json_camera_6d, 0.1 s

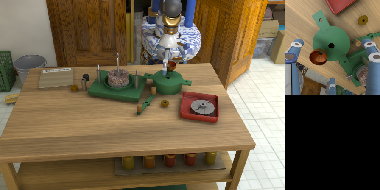R 112 -141 1273, -2 81 59, -96 14 -23, 142, tips 0 -82 147, 71 41 146, -70 41 146. Base. Camera 761, 2 -81 -59
{"arm": {"position": [0.112, -0.141, 1.273], "rotation": [0.269, 0.572, -0.775, -0.963, 0.139, -0.231], "gripper": 0.142, "thumb": [0.000, -0.082, 0.147], "index": [0.071, 0.041, 0.146], "middle": [-0.070, 0.041, 0.146]}, "base": [0.000, 0.000, 0.000]}

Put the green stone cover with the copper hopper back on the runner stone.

{"arm": {"position": [0.117, -0.131, 1.280], "rotation": [0.243, 0.570, -0.785, -0.970, 0.128, -0.208], "gripper": 0.142, "thumb": [0.000, -0.082, 0.147], "index": [0.071, 0.041, 0.146], "middle": [-0.071, 0.041, 0.146]}, "base": [0.000, 0.000, 0.000]}
